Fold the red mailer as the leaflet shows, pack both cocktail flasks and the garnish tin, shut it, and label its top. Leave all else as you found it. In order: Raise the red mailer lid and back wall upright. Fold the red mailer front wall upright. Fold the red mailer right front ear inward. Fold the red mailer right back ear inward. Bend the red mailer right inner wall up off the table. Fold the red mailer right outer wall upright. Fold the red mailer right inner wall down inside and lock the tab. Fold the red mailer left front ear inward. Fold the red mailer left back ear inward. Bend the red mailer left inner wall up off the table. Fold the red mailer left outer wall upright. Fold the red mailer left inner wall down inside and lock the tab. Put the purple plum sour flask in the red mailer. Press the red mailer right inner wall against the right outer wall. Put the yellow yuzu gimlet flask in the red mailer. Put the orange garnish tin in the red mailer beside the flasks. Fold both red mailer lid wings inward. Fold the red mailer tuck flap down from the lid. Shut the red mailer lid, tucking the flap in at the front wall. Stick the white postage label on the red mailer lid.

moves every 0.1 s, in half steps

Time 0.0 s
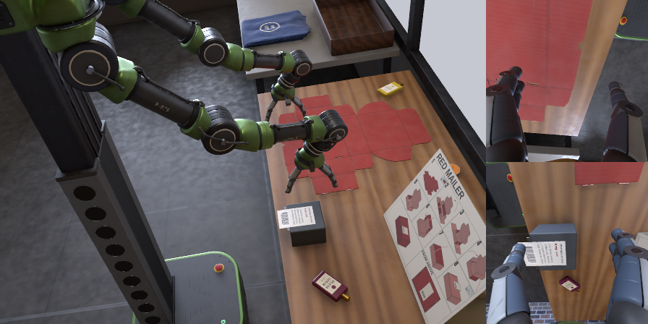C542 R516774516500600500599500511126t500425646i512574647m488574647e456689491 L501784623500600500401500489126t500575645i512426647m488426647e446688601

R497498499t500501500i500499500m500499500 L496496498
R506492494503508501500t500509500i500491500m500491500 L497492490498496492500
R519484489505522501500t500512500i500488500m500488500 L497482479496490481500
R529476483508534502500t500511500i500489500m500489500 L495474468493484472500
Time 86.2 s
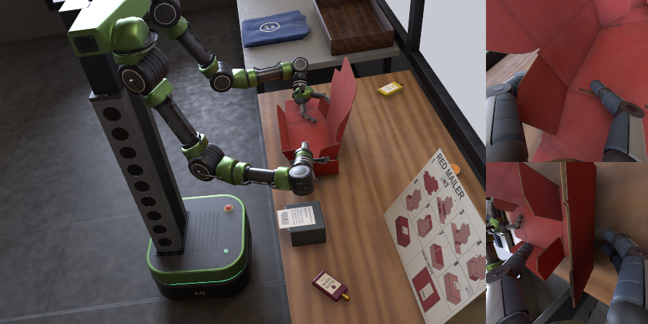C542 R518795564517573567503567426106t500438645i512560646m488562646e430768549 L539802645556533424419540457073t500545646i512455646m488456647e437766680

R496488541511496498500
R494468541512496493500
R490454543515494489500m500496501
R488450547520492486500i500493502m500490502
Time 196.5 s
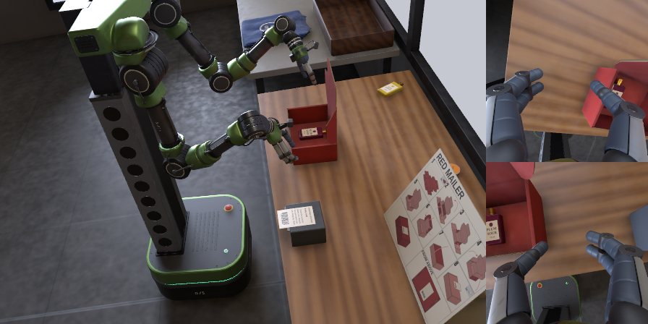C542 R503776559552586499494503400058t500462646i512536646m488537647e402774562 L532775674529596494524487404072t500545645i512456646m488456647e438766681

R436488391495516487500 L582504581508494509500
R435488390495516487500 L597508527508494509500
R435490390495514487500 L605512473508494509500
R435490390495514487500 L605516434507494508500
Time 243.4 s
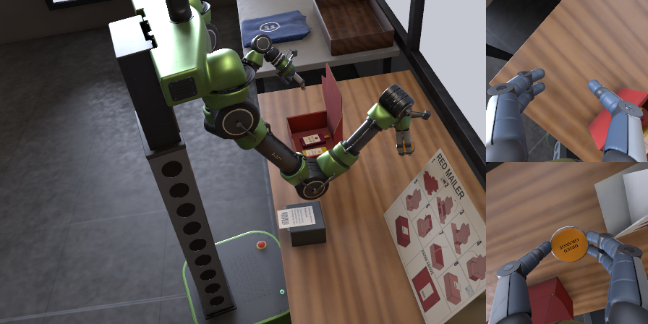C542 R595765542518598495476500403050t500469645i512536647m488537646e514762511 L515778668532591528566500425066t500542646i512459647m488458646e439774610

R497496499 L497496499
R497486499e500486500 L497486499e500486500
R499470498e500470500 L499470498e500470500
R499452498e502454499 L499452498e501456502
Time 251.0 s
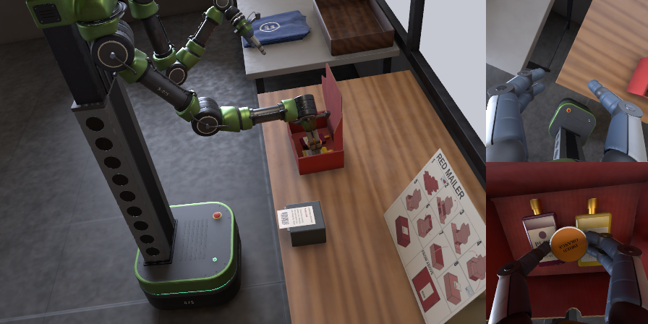C542 R526800599516599502511500401050t500468645i512535647m488536646e436730563 L481748698539591517540500408066t500542646i512459647m488458646e391745667

hold
hold
Rt500511498i500486497m500496499 L524508477499514491500t500496500i500504500m500504500
Rt500504500i500495500m500499500 L552518454499528482500t500497500i500502500m500502500
Rt500499500i500501500m500501500 L570524438499538478500t500492499i500506499m500506500
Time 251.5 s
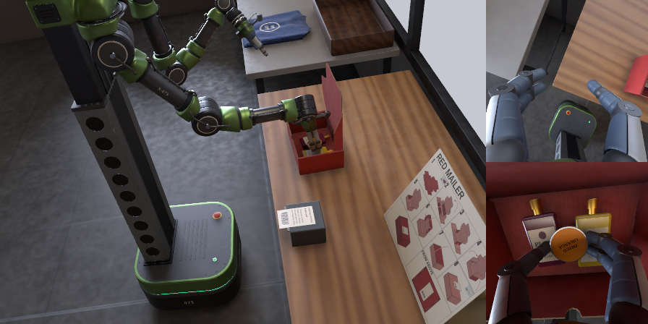C542 R526800599516599502511500401051t500468645i512535647m488536646e436730563 L483749696542590515536498407063t500540646i512460647m488460646e391745666

Rt500498500i500502500m500502500 L575524435498540476500t500498500i500502500m500501500
Rt500497500i500503500m500504500 L577524434498540476500t500493499i500506499m500506499
R497494499t500496500i500504500m500505500 L575524435497540474500t500502500i500499500m500501500
R497472499t500489500i500509500m500511501 L575524435497540474500i500499500
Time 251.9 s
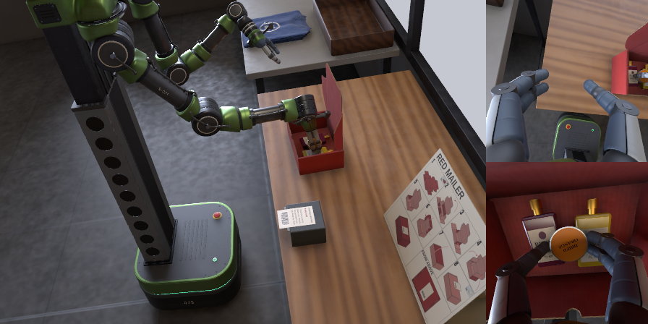C542 R526800599516599502511500401057t500465646i512538647m488539646e436730563 L500754683558581499508494401052t500534645i512465646m488465646e394744667

R496444500i500506500m500507501 L575526435498540476500
R487414498m500502501 L576524437498540476500m500499500
R477398493502498499500m500499500 L576526437498540476500
R468396477504494491500 L576524437497540474500
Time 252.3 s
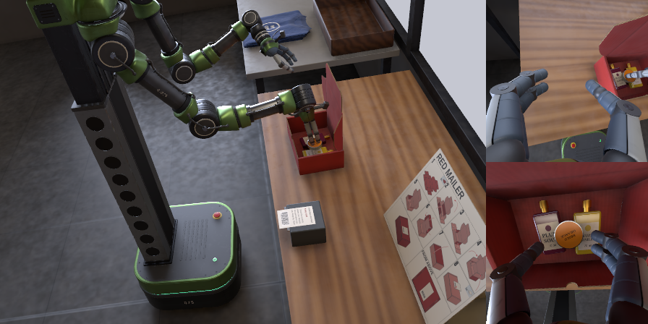C542 R524787599516599502512500401073t500455646i512544647m488545647e432732562 L514759671567572482482493402057t500538645i512463647m488463646e402743669

R463404457509486483500 L575524435497540474500
R461422442511480475500 L575524435498538476500
R463440433513476471500 L575524435498538476500
R466456430514476469500 L578524436498540476500
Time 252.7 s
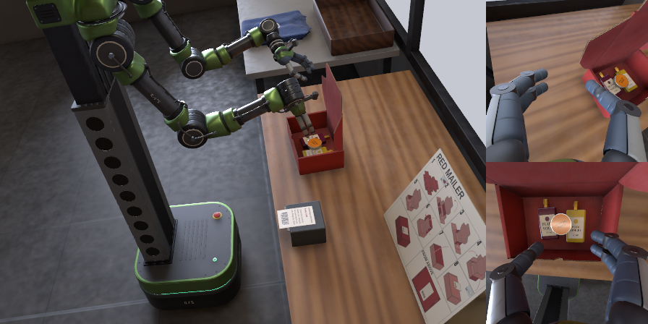C542 R518772590529595510522504403073t500455646i512544647m488545647e422737557 L528763659571561464458496409057t500538645i512463647m488463646e414740671

R467466429516476468500 L574524440499538478500
R473476430516476468500 L550514459498526485500
R480484431514474469500 L521506481
R495488431514474469500
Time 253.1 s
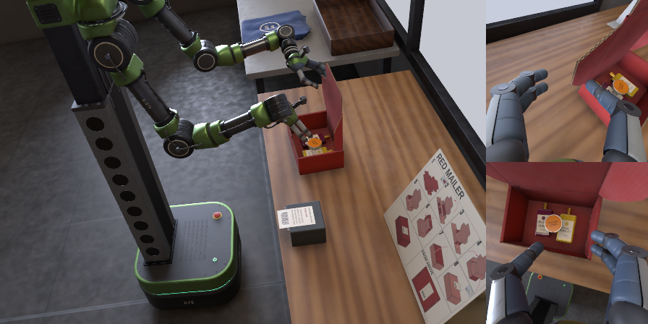C542 R514767578545586525538507408073t500455646i512544647m488545647e412741551 L539766651569553451442500418057t500538645i512463647m488463646e426735673

R510492434514476469500
R529496434514476469500
R543500435514476469500
R551502437516476468500
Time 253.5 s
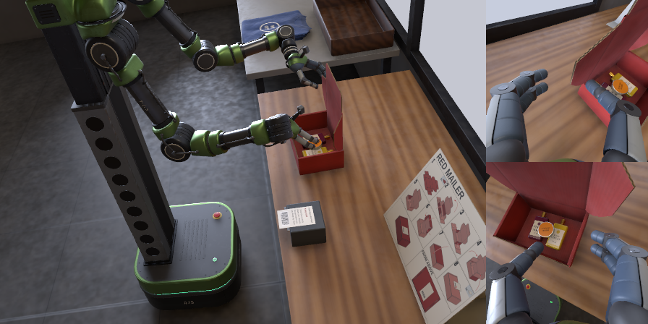C542 R518766566555573540553506416073t500455646i512544647m488545647e413740546 L538766651569553451442500418057t500538645i512463647m488463646e426735673

R553502436516476468500
R551500440514476469500
R544500444512478472500 L497498499
R531498461508486479500
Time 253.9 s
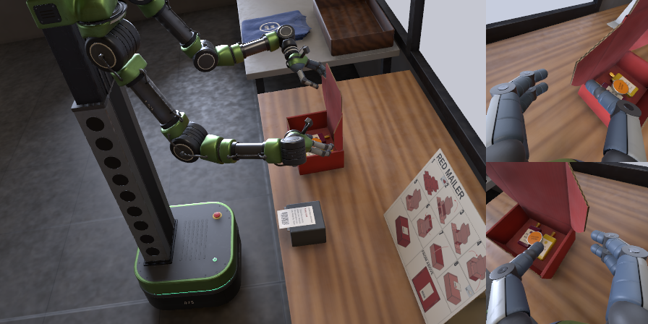C542 R528766556561557555566502425073t500455646i512544647m488545647e424736539 L539766651569553451442500418057t500538645i512463647m488463646e426735673

R517500478505492488500
hold
hold
hold
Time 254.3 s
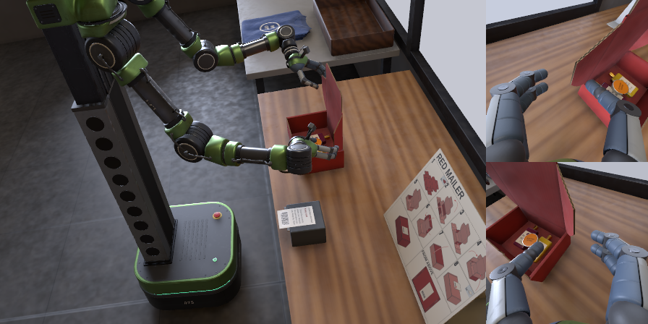C542 R531767553561553559569500428073t500455646i512544647m488545647e427734537 L539766651569553451442500418057t500538645i512463647m488463646e426735673

hold
hold
R498498501
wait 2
R508498514t500505500i500495500m500495500 L503498485501502497500t500495500i500505500m500505500
R521498527500502500500 L505498469
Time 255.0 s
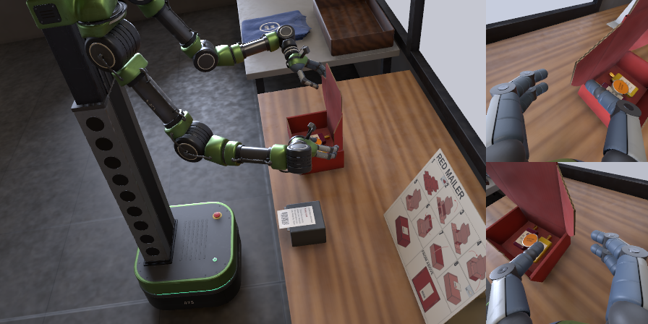C542 R531766554562553558569500428071t500455646i512543647m488544647e427734537 L539766650569553451442500418056t500537645i512464647m488464646e426735672

R528498537 L510498457i500505500m500505500
R529498538t500505500i500495500m500495500 L510498457500502500500t500495500i500505500m500505500
R528498537t500505500i500495500m500495500 L509498456i500505500m500505500
R527498535t500505500i500495500m500495500 L505498460t500496500i500505500m500505500
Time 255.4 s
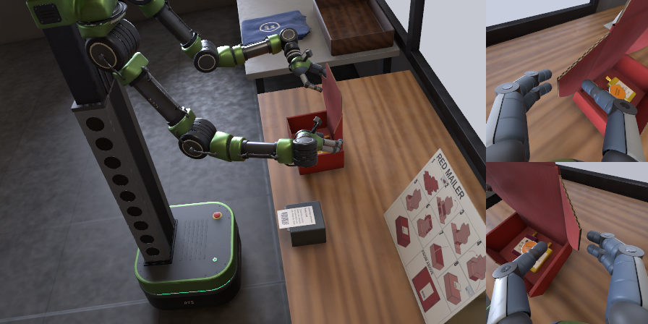C542 R537766560562553558568500427059t500462646i512537647m488538647e431732539 L541766642569553450441500419044t500531645i512470647m488470646e427734670

R520498523t500505500i500495500m500495500 L501498474t500496500i500505500m500505500
R511498507t500505500i500495500m500495500 L497498490t500496500i500505500m500505500
R505498497t500505500i500495500m500495500 L494500501t500496500i500505500m500505500
R501496495t500505500i500494500m500494500 L493500504t500496500i500505500m500505500
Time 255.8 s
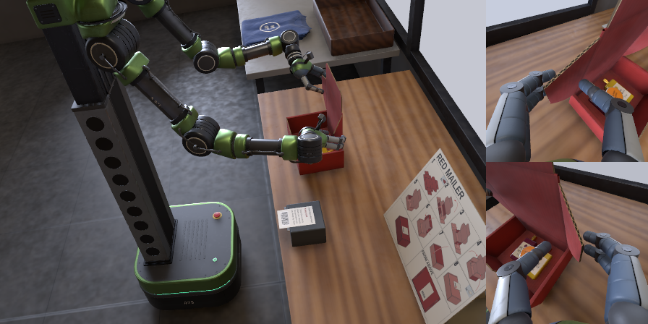C542 R540766563562553558568500427048t500468646i512532647m488532647e434731540 L541766639569553450441500419034t500526645i512476647m488476646e427735669

Rt500506500i500494500m500494500 L494498506t500496500i500505500m500505500
Rt500506500i500494500m500494500 L494498506t500496500i500505500m500505500
R497498499t500506500i500494500m500494500 L497498506t500496500i500505500m500505500
Rt500506500i500494500m500494500 L499498505t500496500i500505500m500505500
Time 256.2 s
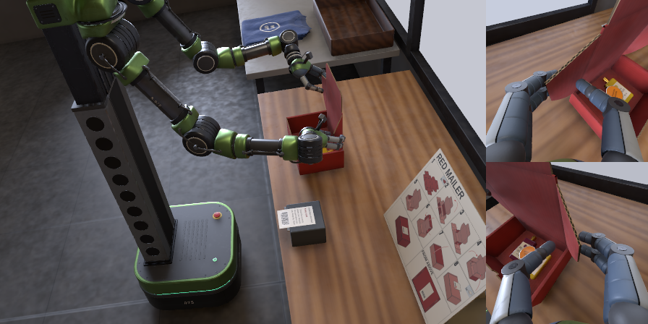C542 R540766562562553558568500427034t500474646i512525647m488526647e434731539 L541767640569553450441500419023t500522645i512481647m488481646e427735669

R495498499t500506500i500494500m500494500 L501498506t500496500i500505500m500505500
Rt500506500i500494500m500494500 L501498506t500496500i500505500m500505500
Rt500506500i500494500m500494500 L502498508t500496500i500505500m500505500
R497498499t500506500i500494500m500494500 L502498508t500496500i500505500m500505500
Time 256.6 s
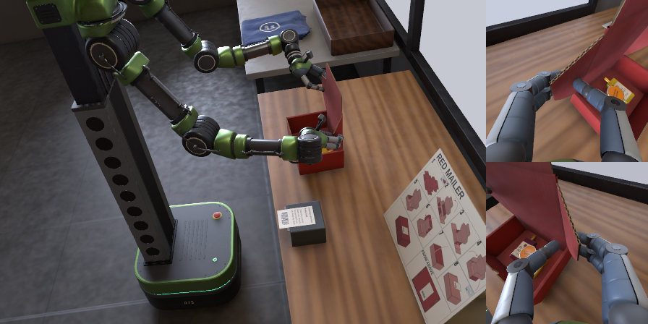C542 R540766562562553558568500427021t500481646i512518647m488519647e434731539 L541766641569553450441500419014t500518645i512487647m488486647e427734670

R498498497t500506500i500494500m500498500 L502498508t500501500i500505500m500501500
R500498496499502498500t500506500i500494500 L500498507500498500500i500505500
R496498500499508498500t500506499i500494499m500501499 L488498503500492500500i500505500m500500499
R489498504500514500500t500506499i500494499 L476498498500484500500t500498499i500501499m500502499
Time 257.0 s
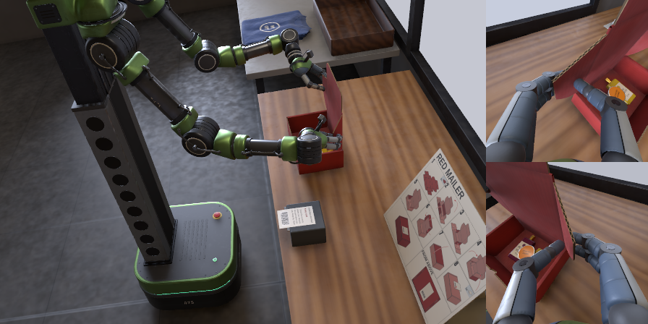C542 R540766561563553557567499426009t500489646i512512647m488517647e433731539 L541766642570553451442500418013t500519646i512492647m488487647e427735670

R483498510500518500500t500505500i500494500 L465500492500478500500t500492498i500504498m500507498
R481498511500520500500t500504500i500499500 L462498490500476500500t500486495i500507496m500511496
R482498513500520500500t500501499i500498499m500498500 L464498486500476500500t500487495i500508496m500513495
R483498515502520499500t500506496i500494496m500493498 L467498482499476498500t500488495i500507496m500514494
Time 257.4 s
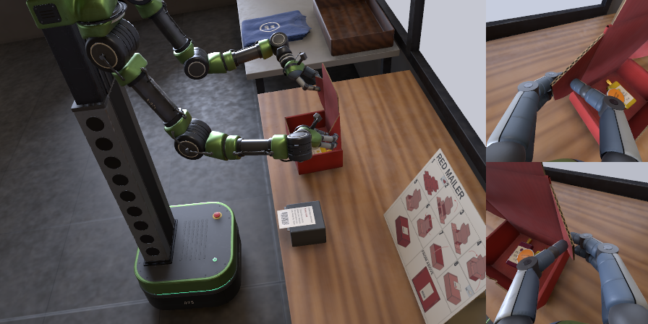C542 R537766563569553549558500418004t500493645i512510647m488517646e425736542 L535766641575553461454500411004t500513644i512497644m488488647e416740667

R485500518502520499500t500511493i500489494m500489496 L469498479499476498500i500507497m500515494
R484500521500520500500t500510495i500489495m500491497 L471498475499476498500m500515494
R484498521500520500500i500488495 L474496471500476500500i500508496
R485498522500520500500t500509496i500487495m500494498 L476498468500476500500
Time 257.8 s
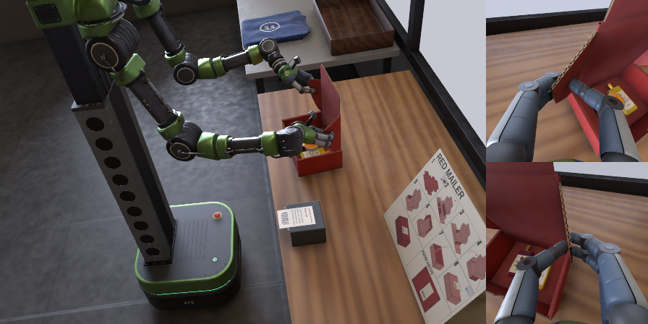C542 R535766565574553541548500412000t500495643i512510646m488512645e417739546 L531767638580553471466501406001t500511643i512497644m488490646e405743664

R488500523499520498500t500510495i500486494 L480498465499476498500t500492497i500509496
R489500525499520498500m500496499 L483498463497478499500
R490500527500520500500 L488498463499478498500
R490500527500520500500 L492498463500478500500t500492497i500510495m500509496
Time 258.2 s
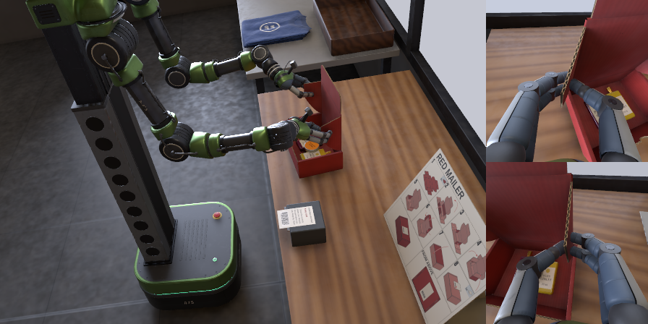C542 R534766569580553529535500406000t500495643i512512647m488510645e410742549 L528767632584553485482500402000t500511643i512497644m488494645e398744662

R492500526500518500500i500483493m500497499 L495498464500476500500m500507497
R493500527500518500500 L498498464500476500500i500511495
R496500528500518500500i500484494m500498499 L501498462500476500500i500512494m500504498
R494502529501518497500 L502500464499480498500t500491496i500513494m500503499
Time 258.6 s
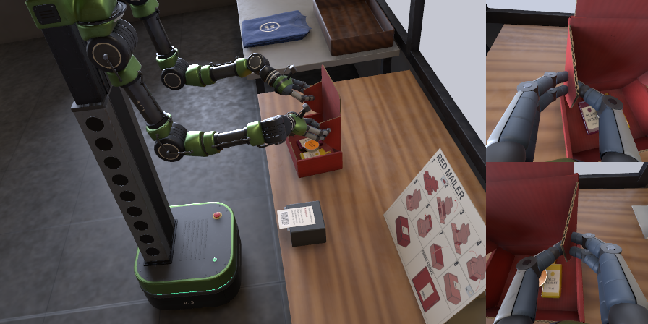C542 R533766573583553519522500402000t500495644i512513647m488510645e405743551 L527766626585553498497500400000t500512644i512495645m488496644e396744661

R484510521506512490500 L491508473496486489500
R472520512509504481500 L477518481494494478500i500512495m500502500
R464530505509500476500 L468528489494500474500
R463536501509498476500 L466534490495502475500
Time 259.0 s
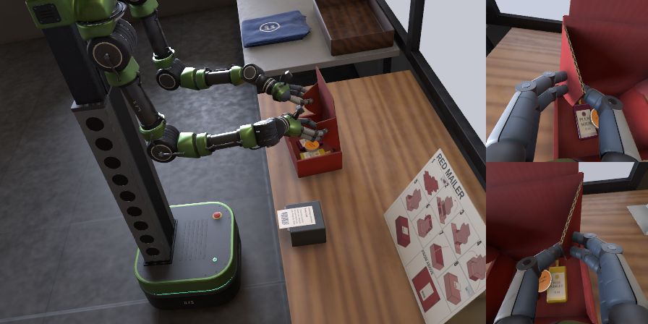C542 R530768575589543515516503401001t500495644i512515647m488510644e397744552 L525768623590543502504497400000t500512644i512493645m488496645e390745661

R466540501508498479500 L470540492496500477500t500491496i500515493
R470542501508498482500 L473544493498500480500
R473544502507500484500 L476546495498500485500
R478542501505500488500 L479546496499500487500
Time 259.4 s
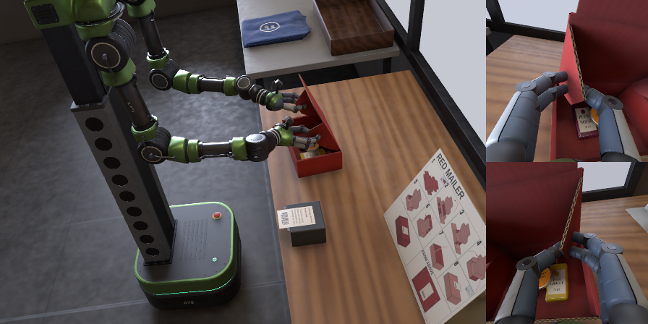C542 R524774574594530516515506401001t500495644i512515647m488510644e390745552 L519773622595530503505494400000t500512644i512494645m488496645e384745663

R486532504502498492500 L489534497
Ri500480492m500499500 L496522498i500517493
hold
Ri500481493
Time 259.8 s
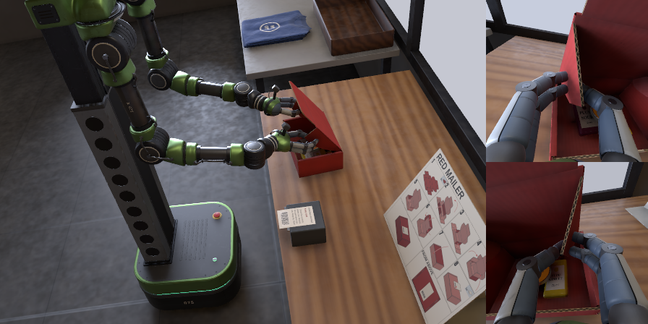C542 R523777574595526516515507401000t500495644i512514647m488510644e388745552 L518777622597526503505493400000t500512644i512494644m488496645e383745663

Li500514494
Rt500508496i500486495
Rt500503499i500495499m500499500 Li500515493
Rt500499500i500501500m500501500
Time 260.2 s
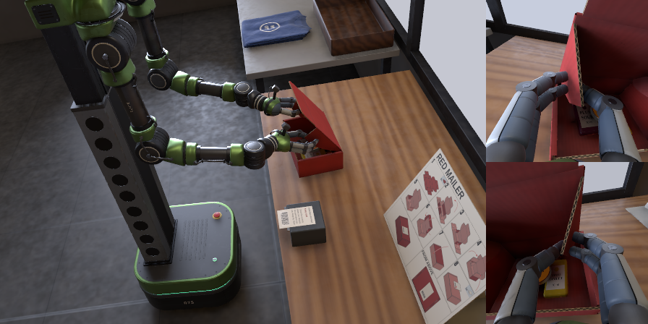C542 R523777574595526516515507401002t500494644i512516648m488510645e388745552 L518777623596526503505493400000t500512644i512495644m488496645e383745663

Rt500498500i500502500m500502500
Rt500497500i500502500m500504500 Li500517492m500502499
Rt500495500i500502499m500505500
Rt500484501i500509499m500513501
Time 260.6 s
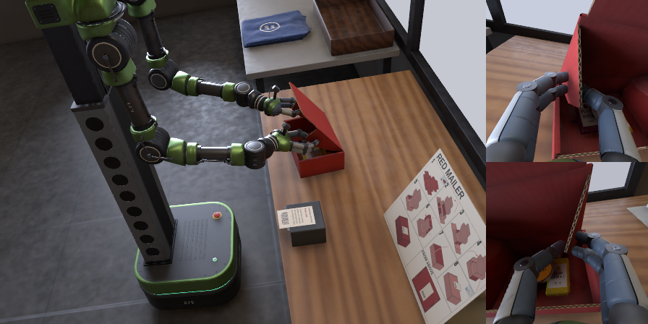C542 R523778574595527517516506401011t500490644i512522648m488514645e389745552 L518777623596526503505493400000t500511644i512496644m488495645e383745663

Rt500476501i500517498m500521502
Rt500475501i500522497m500524501
Ri500519497m500519501
Ri500511499m500514500
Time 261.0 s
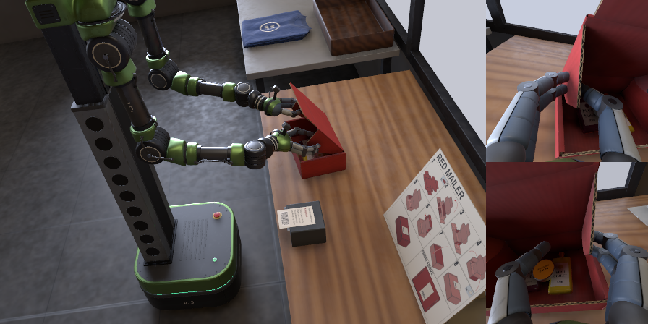C542 R523778574595527517516506402061t500464645i512543645m488540647e389745552 L518777622596526503505493400000t500511644i512497644m488495645e383745663

Ri500498501m500508500
Ri500493501m500505499
Rt500499500m500501499
Ri500493501m500496500
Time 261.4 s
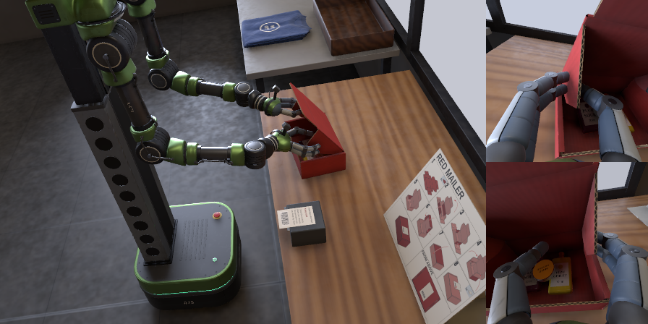C542 R523778574595527517516506401064t500462645i512541646m488546646e389745552 L518777622596526503505493400000t500511644i512497644m488495645e383745663

Ri500493501m500492501
R495496499501500502500i500493500
R475486496500500504500i500494500m500495500
R454472492499500510500i500494500m500497500
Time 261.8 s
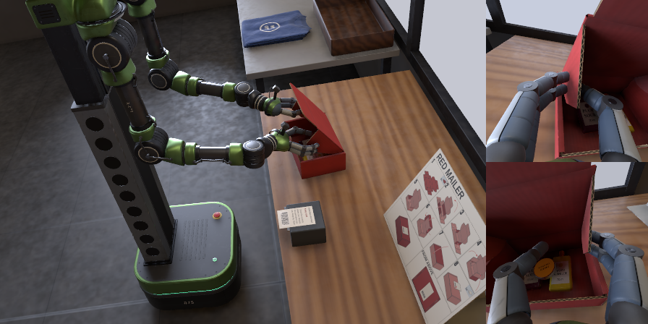C542 R521777574594529517516507402059t500462645i512538647m488538647e387745552 L518777622596526503505493400000t500511644i512497644m488495645e383745663

R438460492493500511500
R434454494485498511500
R447458505474496503500i500497499
R466462513465492495500
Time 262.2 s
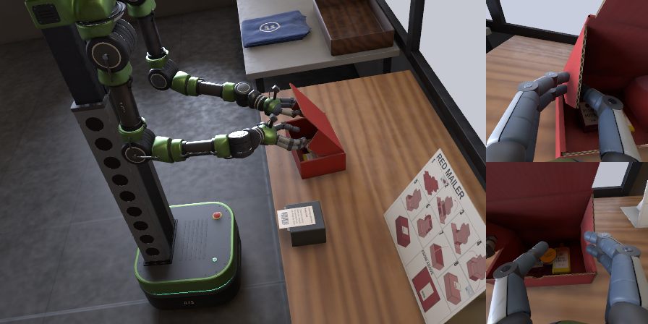C542 R510769574592535515517497402056t500462645i512533647m488537647e377744553 L518777622596526503505493400000t500511644i512497644m488495645e383745663

R482470520459490489500i500502500
R490472522457490486500i500504500
R491476524457490486500
R492474526457490486500
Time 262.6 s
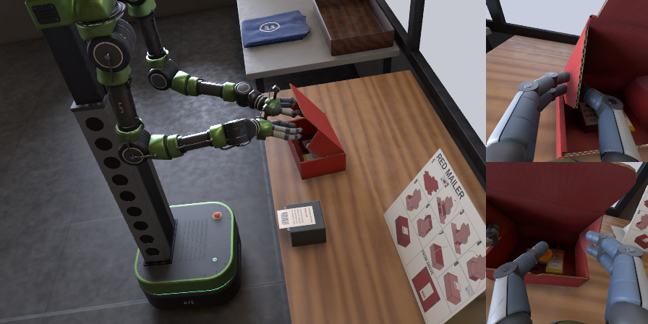C542 R508764578594531512522469407058t500462645i512536647m488537647e374744552 L518777622596526503505493400000t500511643i512497644m488495645e383745663

R492474526457490486500
R493474523457490486500
R493476523457490486500
R493474523458490488500
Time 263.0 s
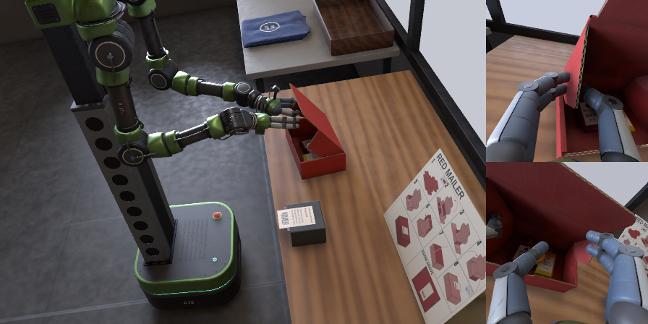C542 R507760582596526510524444421058t500462645i512537647m488537647e373744551 L518777622596526503505493400000t500511643i512497644m488495645e383745663

R493474523458490488500 Lt500492497i500515491
R493474523457490486500
R491476524457490486500
R491476524457490486500
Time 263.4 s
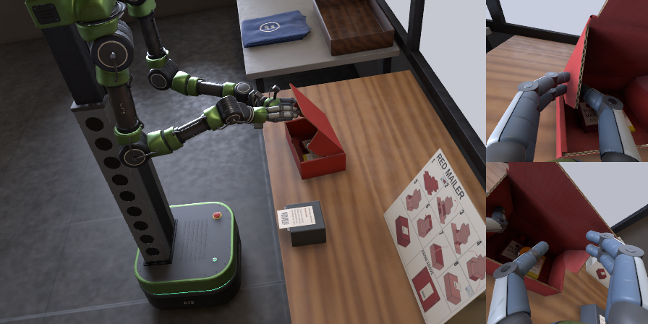C542 R506755586597520510522423441058t500462645i512537647m488537647e373744549 L518777622596527503505493400000t500512644i512497643m488495645e383745663

R493474523457490486500
R493474523457490486500
R493476523458490488500
R493474523458490488500
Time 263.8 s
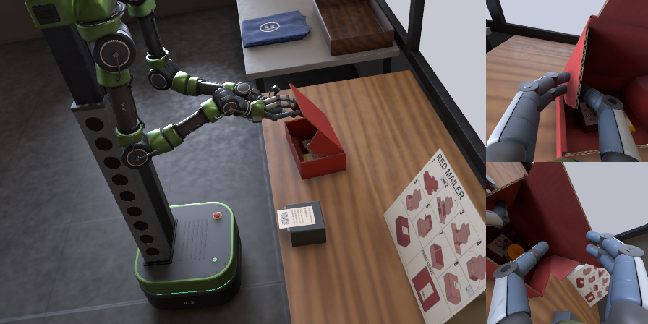C542 R505751590598515512518408465058t500462645i512537647m488537647e374744548 L518777622596527503505493400000t500512644i512497643m488495645e383745663

R493474523457490486500
R493474523457490486500
R492476521458490488500
R492478518461490488500
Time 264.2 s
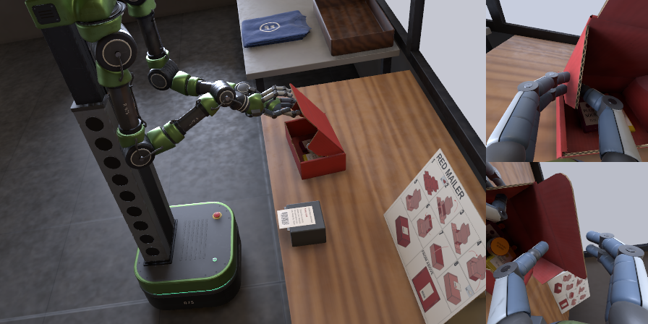C542 R504746595598510515512401492058t500462645i512537647m488537647e376744548 L518777622596527503505493400000t500512644i512497643m488495645e383745663

R494484513472494491500
R495490507
R498496504
hold
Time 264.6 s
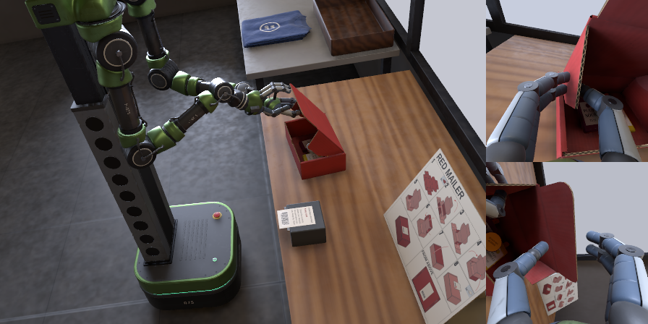C542 R503745596598509516509400501058t500462645i512537647m488537647e377744548 L518777622596527503505493400000t500512644i512497643m488495645e383745663

hold
hold
R515494486500498500500t500505500i500495500m500495500
R533490474
R544486476500498500500t500505500i500495500m500495500
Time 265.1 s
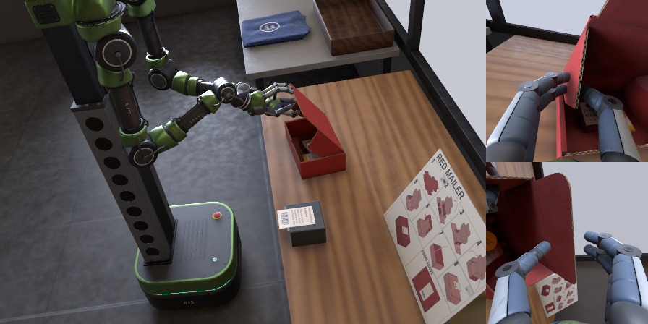C542 R507744594598509517509400501050t500466645i512533647m488533647e378744549 L518777622596527503505493400000t500512644i512497643m488495645e383745663

R543488491t500505500i500495500m500495500
R535500500t500505500i500495500m500495500
R525514504t500505500i500495500m500495500
R521520504t500505500i500495500m500495500
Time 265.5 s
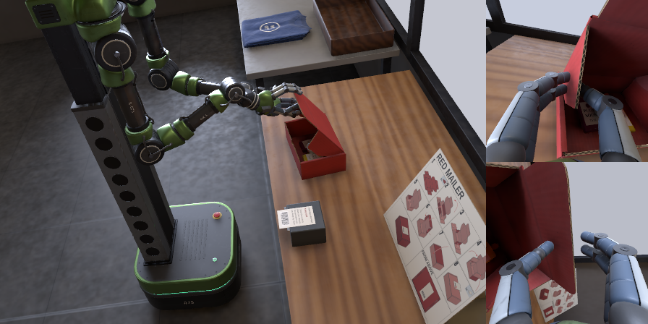C542 R514745594598509517509400501040t500471646i512528647m488528647e384745551 L518777622596527503505493400000t500512644i512498643m488495645e383745663

R519524505t500505500i500495500m500495500
R518526503t500505500i500495500m500495500
R514526501t500505500i500495500m500495500
R504518500t500499500i500495500m500495500
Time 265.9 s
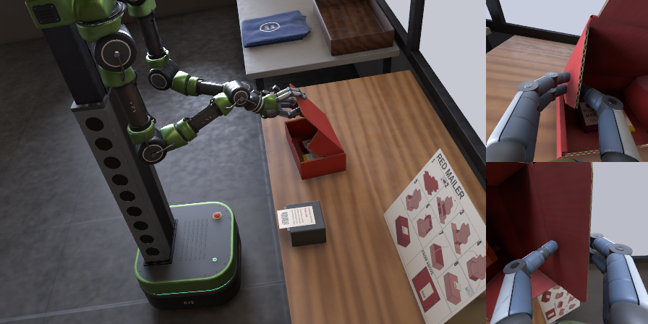C542 R517749594598509517509400501028t500477645i512522647m488522647e386745552 L518777622596527503505493400000t500512644i512497643m488495645e383745663

R497508499t500498500i500495500m500495500
R490502499i500495500m500495500
R486500496i500495500m500495500
R486500496i500495500m500495500
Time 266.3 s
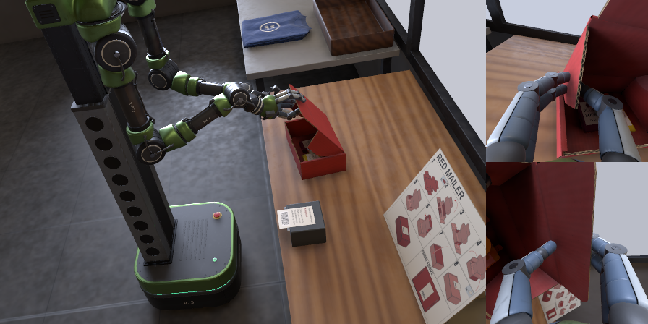C542 R516750594598509517509400501025t500475645i512517647m488517647e385745552 L518778622596527503505493400000t500512644i512498643m488495645e383745663

R486498496i500495500m500494500
R487498498i500495500m500500499
R487498498i500495500m500501500
R487498498t500501500i500499500m500498500
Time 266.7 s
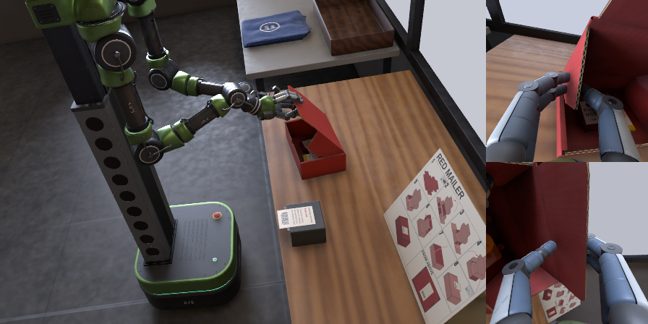C542 R514750594598509517509400501022t500475645i512513647m488515647e383745551 L518778622596527503505493400000t500512644i512498643m488495645e383745663

R487498498t500505499i500497498m500495499
Rt500508498i500495498m500492498
Rt500509497i500493497m500492497
hold
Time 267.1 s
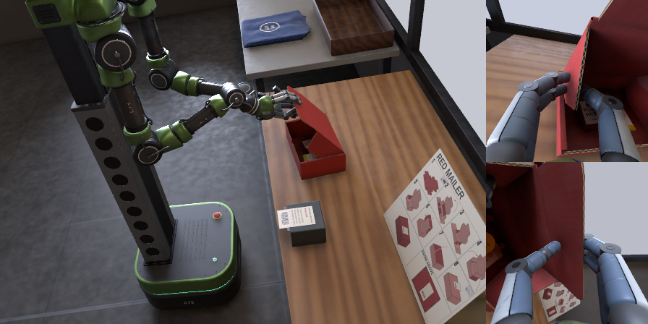C542 R513750593598509517509400501010t500483643i512509645m488509645e382745551 L518778622596527502504493400000t500512644i512498643m488495645e383745663

Rt500505499i500494498m500494498
hold
Rt500503500i500495499m500495499
Ri500495499m500495499
Rt500503499i500494498m500494498 Lt500494498i500510495m500502499
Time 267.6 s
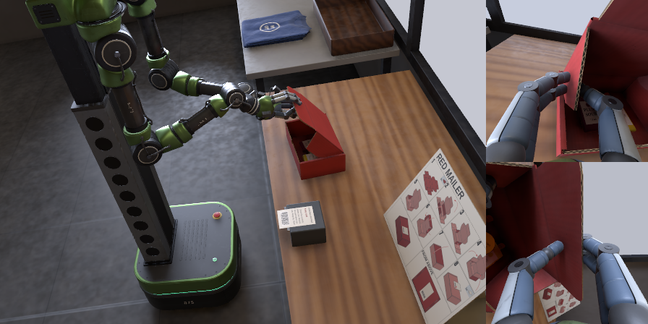C542 R513749593598509517509400501005t500486643i512508645m488507645e382745551 L518778622596527503504493400000t500512644i512498643m488495645e383745663

Rt500503499m500494498 Lt500499500i500502499m500501500
Rt500504499i500494498m500494498 Lt500501500i500499500m500499500
Lt500502500i500498500m500497500
Lt500503500i500497500m500496500
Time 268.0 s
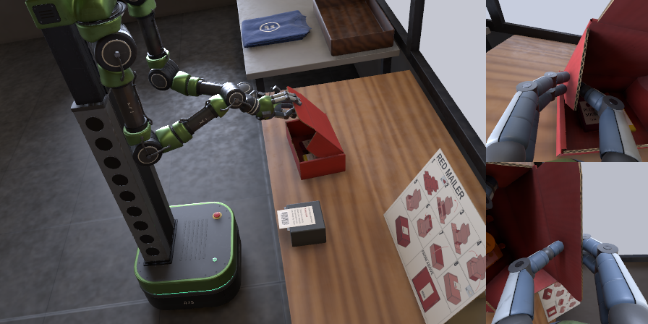C542 R513749593598509517509400501003t500486643i512507646m488506645e382745551 L518778622596527503504493400003t500514644i512496644m488493645e383745663

Rm500494498 Lt500506500i500493500m500492500
Lt500515501i500481502m500482501
Ri500494498 Lt500522501i500473503m500475501
Rt500504499 Lt500527501i500469502m500471501
